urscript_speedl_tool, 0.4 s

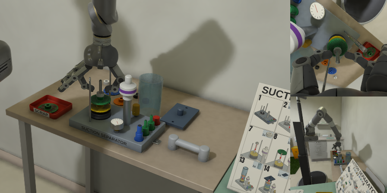R -118 657 1258, -4 100 0, -100 -4 -2, 34, tips 0 -30 158, 30 125 157, 0 27 160, -30 125 157. Base. Camera 782, 3 47 88, 100 -6 0

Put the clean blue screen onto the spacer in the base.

speedl(in_tool([-0.024, 0.001, -0.177, 0.01, -0.01, 0.05]), a=5)
rq_move(198)
set_thumb([0.000, 0.000, 0.000])
set_index([0.000, 0.000, 0.000])
set_middle([0.000, 0.000, 0.000])
set_ring([0.000, 0.000, 0.000])
set_base([0.000, 0.000, 0.000])
